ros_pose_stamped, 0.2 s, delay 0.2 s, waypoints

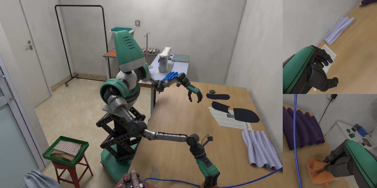R 727 -474 923, 15 -10 -98, 76 -62 18, 0, tips 14 38 125, 24 48 125, 3 50 127, -13 47 122, -27 49 109. L 561 168 973, 21 -5 -98, -96 20 -21, 42, tips 15 -19 124, 21 -75 125, 4 -75 125, -13 -76 122, -28 -78 109. Base. Camera 612 -1075 1731, -33 80 -51, 93 38 -1
right_pose: {position: {x: 0.7267, y: -0.4736, z: 0.9234}, orientation: {x: 0.898, y: 0.430, z: 0.047, w: 0.079}}
right_gripper: {position: 0.0000}
right_thumb: {thumb_x: 0.0144, thumb_y: 0.0377, thumb_z: 0.1254}
right_index: {index_x: 0.0245, index_y: 0.0482, index_z: 0.1251}
right_middle: {middle_x: 0.0032, middle_y: 0.0498, middle_z: 0.1267}
right_ring: {ring_x: -0.0129, ring_y: 0.0473, ring_z: 0.1216}
right_little: {little_x: -0.0271, little_y: 0.0487, little_z: 0.1095}
left_pose: {position: {x: 0.5612, y: 0.1677, z: 0.9727}, orientation: {x: -0.626, y: 0.772, z: -0.085, w: 0.066}}
left_gripper: {position: 0.0416}
left_thumb: {thumb_x: 0.0150, thumb_y: -0.0188, thumb_z: 0.1242}
left_index: {index_x: 0.0210, index_y: -0.0753, index_z: 0.1251}
left_middle: {middle_x: 0.0039, middle_y: -0.0754, middle_z: 0.1255}
left_ring: {ring_x: -0.0126, ring_y: -0.0756, ring_z: 0.1215}
left_little: {little_x: -0.0277, little_y: -0.0777, little_z: 0.1093}
base: {forward: 0.0000, left: 0.0000, turn_left: 0.000}

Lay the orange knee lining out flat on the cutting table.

right_pose: {position: {x: 0.7261, y: -0.4735, z: 0.9610}, orientation: {x: 0.898, y: 0.430, z: 0.042, w: 0.079}}
right_gripper: {position: 0.0003}
right_thumb: {thumb_x: 0.0181, thumb_y: 0.0639, thumb_z: 0.1147}
right_index: {index_x: 0.0196, index_y: 0.0366, index_z: 0.1201}
right_middle: {middle_x: 0.0047, middle_y: 0.0410, middle_z: 0.1225}
right_ring: {ring_x: -0.0129, ring_y: 0.0475, ring_z: 0.1216}
right_little: {little_x: -0.0270, little_y: 0.0487, little_z: 0.1095}
left_pose: {position: {x: 0.5605, y: 0.1680, z: 1.0106}, orientation: {x: -0.626, y: 0.772, z: -0.087, w: 0.066}}
left_gripper: {position: 0.0411}
left_thumb: {thumb_x: 0.0151, thumb_y: -0.0184, thumb_z: 0.1242}
left_ring: {ring_x: -0.0126, ring_y: -0.0759, ring_z: 0.1215}
left_little: {little_x: -0.0277, little_y: -0.0779, little_z: 0.1093}
base: {forward: 0.0003, left: 0.0000, turn_left: 0.000}
